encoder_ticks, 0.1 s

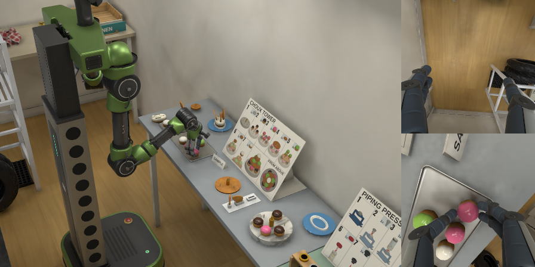R joints -4 -11 127 19 -80 153, 429 -162 32, 0 0 -100, -84 -55 0, 37, tips 0 -29 145, 12 25 147, -12 26 147. L joints 72 31 76 -42 -114 -88, 181 759 57, 0 0 -100, -100 0 0, 126, tips 0 75 145, 12 -74 147, -12 -74 147. Torso joints 575. Base. Camera -483 -1918 1444, 39 73 -55, 88 -48 -1
2005,1919,3492,2259,1141,3791,37,0,-29,145,12,25,147,-12,26,147,2871,2402,2915,1566,746,1046,126,0,75,145,12,-74,147,-12,-74,147,575,0,0,2048

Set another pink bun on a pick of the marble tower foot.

2004,1919,3494,2259,1139,3792,21,0,-25,145,12,24,146,-12,23,146,2871,2402,2915,1566,746,1046,126,0,75,145,12,-74,147,-12,-74,147,575,0,0,2048
